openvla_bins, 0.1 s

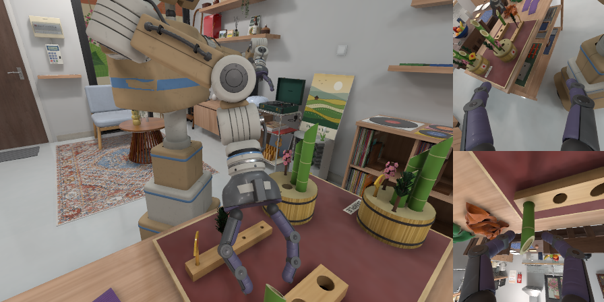R 58 177 309, 16 95 -27, 96 -9 26, 46, tips 0 -32 146, 0 31 147. L 130 -254 952, -15 89 -44, -84 12 54, 126, tips 0 75 146, 0 -74 147. Base. Camera 421, 2 -92 -39

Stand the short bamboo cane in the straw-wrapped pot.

128 130 126 128 128 128 87 128 130 128 128 126 128 128 128 128 128 128 128 255 128 128 128 128 128 128 128 128 128
